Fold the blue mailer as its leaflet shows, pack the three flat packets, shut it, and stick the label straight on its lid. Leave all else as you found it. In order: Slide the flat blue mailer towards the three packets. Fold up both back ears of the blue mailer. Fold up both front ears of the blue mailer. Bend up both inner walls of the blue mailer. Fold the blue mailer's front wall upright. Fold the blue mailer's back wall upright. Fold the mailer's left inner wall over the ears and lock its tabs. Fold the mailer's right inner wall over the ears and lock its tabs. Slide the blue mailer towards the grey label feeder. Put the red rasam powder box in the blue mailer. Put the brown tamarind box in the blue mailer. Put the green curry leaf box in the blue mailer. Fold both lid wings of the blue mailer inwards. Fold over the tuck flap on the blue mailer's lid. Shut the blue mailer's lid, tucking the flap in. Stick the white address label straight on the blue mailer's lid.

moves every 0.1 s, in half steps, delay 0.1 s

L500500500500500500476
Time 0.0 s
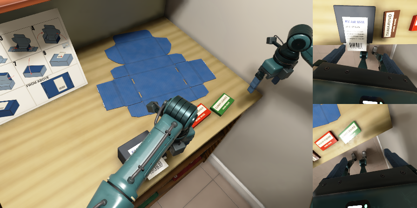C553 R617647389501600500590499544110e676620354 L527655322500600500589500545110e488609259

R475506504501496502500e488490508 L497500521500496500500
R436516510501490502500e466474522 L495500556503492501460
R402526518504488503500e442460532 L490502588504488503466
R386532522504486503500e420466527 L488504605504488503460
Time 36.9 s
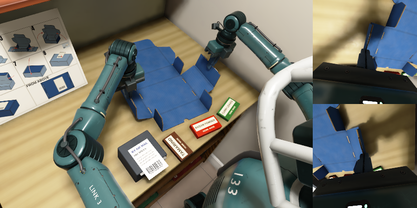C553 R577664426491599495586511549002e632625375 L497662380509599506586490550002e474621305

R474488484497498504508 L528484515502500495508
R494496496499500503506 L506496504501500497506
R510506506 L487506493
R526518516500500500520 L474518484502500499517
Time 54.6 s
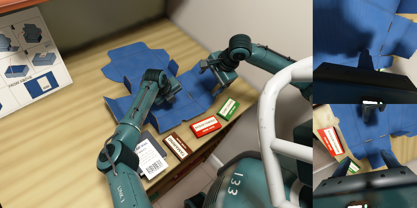C553 R569657395490598518451479585090e646622371 L541683394546585526573447543000e495638307

R563538518483496497460 L496512504500494500500
R576546522480496496460 L497520504
R574544519480496496460 L499522503
R562538516480496496460
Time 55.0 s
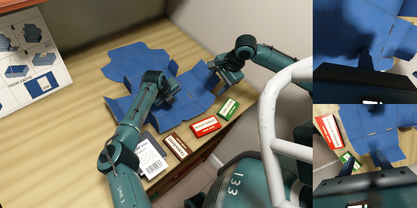C553 R580663398491599508449488585060e654621368 L541685395545585528572447545000e495639307

R547530514480498496460 L497516499
R525518510486498498467
R509512504
R500538504
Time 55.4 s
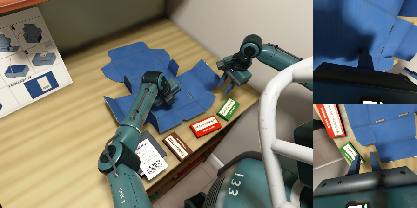C553 R590669401492600495447500585024e658620365 L541686395546584528572446544000e495639307

R497570508
R493578508
R488562504499500503500
R483534497498500505500
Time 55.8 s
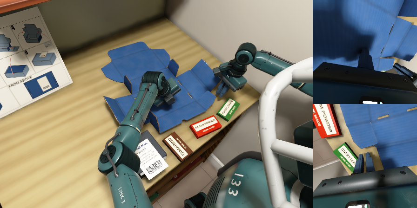C553 R589680402493600495447500585008e657624365 L541686395546584528572446544000e495639307

R480510492498500505500
R478490488497500504500
R478480488497500504500
R478474488496500506500
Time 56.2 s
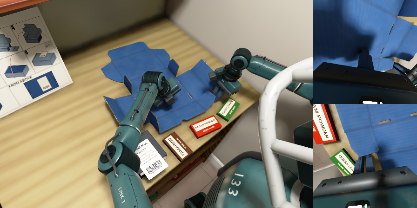C553 R586684400489599493447500585008e655626365 L541686395546584528572446544000e495639307

R477474485495500507500
R471476483494500510500
R469482482496500509500
R465492480495500507500
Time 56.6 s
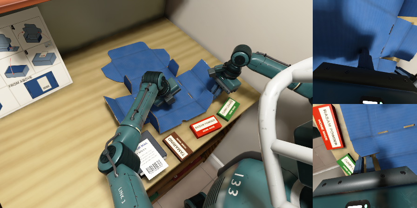C553 R581678397484598491447500585008e655626365 L541685395546584528572446544000e495639307

R461498477
R459504476
R459510476
R459520476498500501500
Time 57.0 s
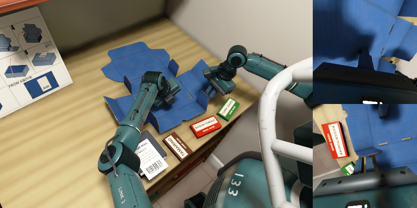C553 R573677392481598488447500585008e651628366 L541685395546584528572446544000e495639307

R459526476
R465530480500500500500
R470530484502500499500
R478526488
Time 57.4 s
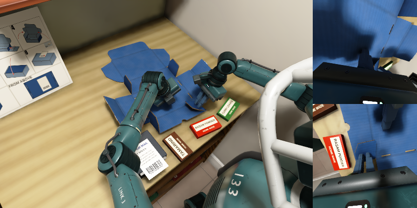C553 R565682387481598488447500585008e646632367 L541685395546584528572446544000e495639307

R485520492502502499500
R491514496e495500503
hold
hold
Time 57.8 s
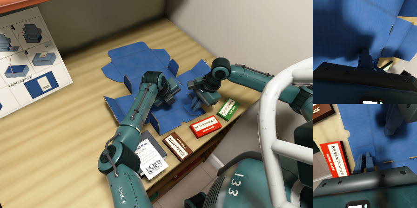C553 R562686385482598490447499585008e643634367 L541685395546584528572446544000e495639307

hold
hold
hold
R501504502
R502500504499500498500
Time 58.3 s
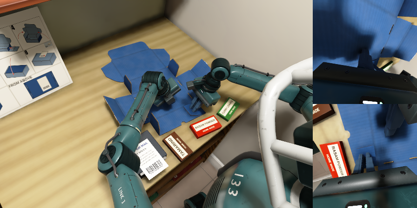C553 R562686385482598489447499585008e643634368 L541685395546584528572446544000e495639307

R512478510500500496500
R524456517504500494500
R540448527508500489500
R548448529511500486522
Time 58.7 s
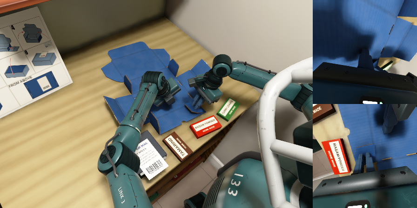C553 R564682387484598490448500585008e644632368 L541685395546584528572446544000e495639307

R540440527510500484500
R522432518512500485540
R505448511526500498540
R497470504539502511540
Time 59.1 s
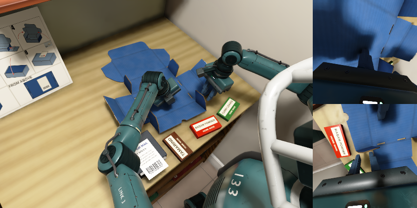C553 R572669392495600498447499585030e646625370 L541686395546584528572446544000e495639307

R496488502530500512540
R496502502513500504540
R496534502501500502535
R500560500
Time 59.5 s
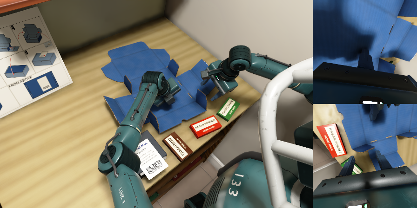C553 R571665392489598518448479583066e650624369 L541685395546584528572446544000e495639307

R501558502
R499538503
R498520501
hold
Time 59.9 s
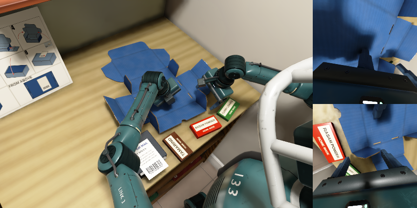C553 R571675392489598518448479583092e651627367 L541685395546584528572446544000e495639307

hold
hold
R495494512 L499522498
R488486520 L499528498
R482484527
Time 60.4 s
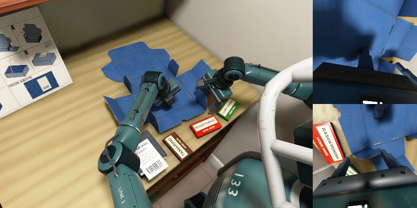C553 R571675393489598518448479583092e650627367 L541686395546584528572446544000e495639307

R482488527 L498528496
R483486529500502500500
R484480530
R481478534
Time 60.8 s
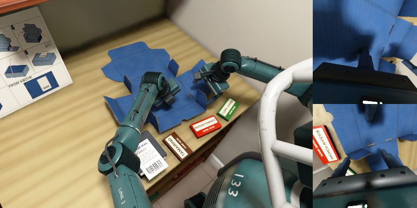C553 R568672398489598517449479583093e646627370 L541686395546584529572446544000e495640307

R479482538
R474486542
R472492546
R470500547 L498528496496500502500
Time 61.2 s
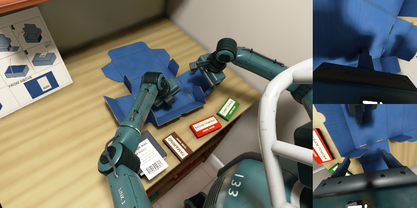C553 R564668405489598517449479583093e640626372 L541686395546584529572446544000e495640307

R472508546
R476514541
R481516534 L498518496
R488516524 L499474498
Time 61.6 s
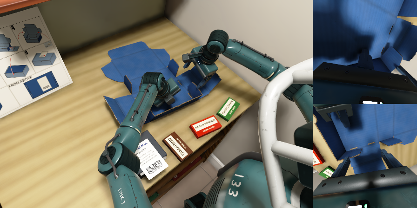C553 R558668413489598517449480583093e632626374 L541686395546584529572445544000e495640307

R494514514 L500422500e480468510
R498512505 L506380499504500494500e466462508
L516384487507500487500
L528436463
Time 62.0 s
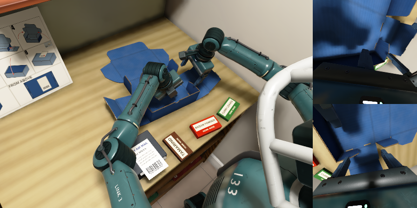C553 R556669417489598517449480584092e629626375 L541672395546584529571445544000e491635308

R500510500 L537486445
L528512457
L512506483
L502502499
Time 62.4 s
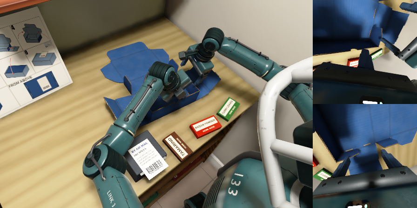C553 R556669417489598517449479584092e629626375 L547665386549581531569442543000e487638304

hold
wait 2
L499502503
hold
L499502503
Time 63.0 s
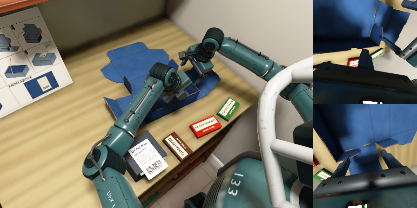C553 R556669417489598517449479583092e629626375 L547665386550581531569442543000e487638304

hold
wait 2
L501510502
L503518501502498499500
L503524501
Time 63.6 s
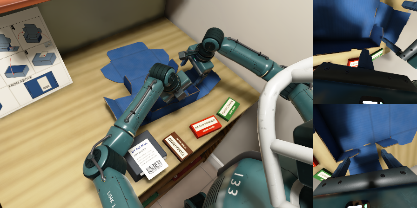C553 R556669417489598517449479583092e629626375 L547666386550581531569442543000e487638304

R502508499 L500524500500498500500
R502502499 L499522503
R502496499 L496526502
R500480500 L496526502
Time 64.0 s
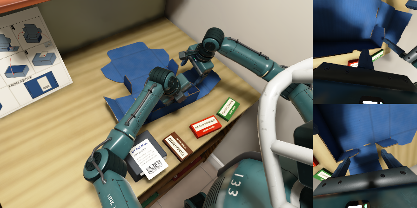C553 R556669417489598518449479583092e629626375 L548668386550580533568440542000e487640303

R497468504
R484476526499498498500
R466494548496496497500
R454512568495496498500
